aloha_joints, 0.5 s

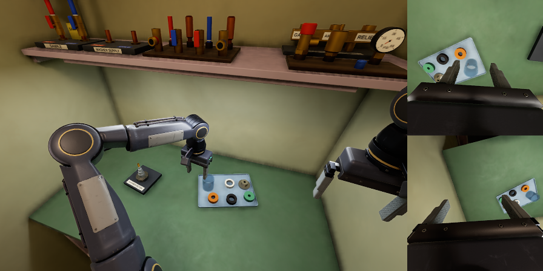R joints -37 4 -9 85 -17 100 27, 357 -164 415, 0 0 -100, 0 100 0, 110. L joints 42 33 62 97 -49 80 30, 456 247 207, -1 0 -100, 5 100 0, 63. Torso joints 513. Base. Camera 52 36 741, 73 33 -60, 41 -91 0
[0.728, 0.581, 1.088, 1.691, -0.856, 1.397, 0.531, 0.57, -0.652, 0.077, -0.160, 1.486, -0.301, 1.743, 0.466, 1.00, 0.513, 0.000, 0.000, 0.000]

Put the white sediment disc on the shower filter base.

[0.408, 0.892, 0.949, 1.397, -1.027, 1.433, 0.611, 0.57, -0.653, 0.075, -0.159, 1.486, -0.300, 1.745, 0.466, 1.00, 0.512, 0.000, 0.000, 0.000]
